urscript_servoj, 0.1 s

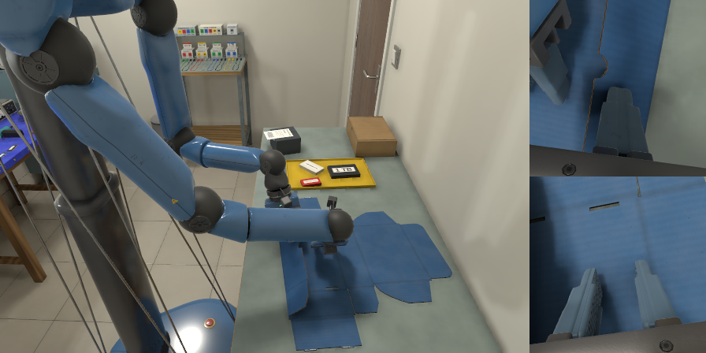R joints -14 22 56 36 -77 88, 522 30 21, -7 58 -81, 99 14 1, 34. L joints -23 -5 101 12 -76 118, 429 18 50, 24 -32 -92, -97 -14 -21, 0. Torso joints 817. Base. Camera 440 -715 745, -9 83 -55, 100 8 -3
servoj([-0.2489, 0.3896, 0.9836, 0.6349, -1.3419, 1.5440]) # right
rq_move(162) # right
servoj([-0.3983, -0.0917, 1.7695, 0.2109, -1.3212, 2.0545]) # left
rq_move(255) # left
set_torso([0.817])
set_base([0.000, 0.000, 0.0000])

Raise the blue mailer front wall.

servoj([-0.2537, 0.4087, 0.9142, 0.6339, -1.3055, 1.5251]) # right
rq_move(161) # right
servoj([-0.3833, -0.0643, 1.6908, 0.2190, -1.2832, 2.0313]) # left
set_torso([0.815])
set_base([0.000, 0.000, -0.0002])
